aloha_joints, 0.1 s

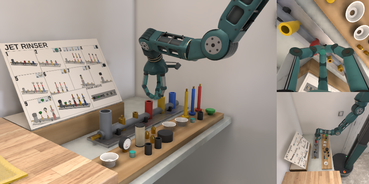R joints -21 24 75 -39 -86 -109, 531 92 100, 1 -2 -100, -61 79 -2, 11, tips 0 -14 151, 12 7 151, -12 7 151. Torso joints 811. Base. Camera -339 673 382, 84 -48 -25, -50 -87 0
[-0.358, 0.414, 1.308, -0.682, -1.495, -1.898, 0.07, 0.000, -0.014, 0.151, 0.012, 0.007, 0.151, -0.012, 0.007, 0.151, 0.811, 0.000, 0.000, 0.000]

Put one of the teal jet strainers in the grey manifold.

[-0.355, 0.514, 1.149, -0.693, -1.446, -1.863, 0.17, 0.000, 0.013, 0.134, -0.021, -0.012, 0.123, 0.021, -0.012, 0.123, 0.811, 0.000, 0.000, 0.000]
